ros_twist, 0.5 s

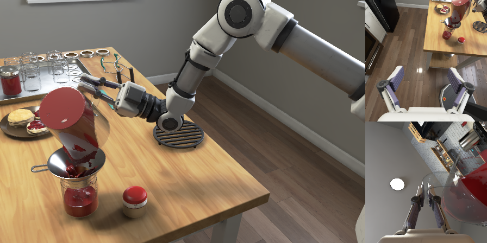R 748 -255 1240, 85 34 40, -1 77 -64, 9. L 545 268 1256, 58 -51 -64, -66 -75 0, 96. Camera 365 409 1596, 18 -84 -51, -96 -26 8

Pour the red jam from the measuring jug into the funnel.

right_twist: {linear: {x: 0.000, y: -0.003, z: -0.002}, angular: {x: 0.01, y: -0.01, z: -0.02}}
right_gripper: {position: 0.000}
left_twist: {linear: {x: 0.000, y: 0.000, z: 0.000}, angular: {x: 0.00, y: 0.00, z: 0.00}}
left_gripper: {position: 0.096}
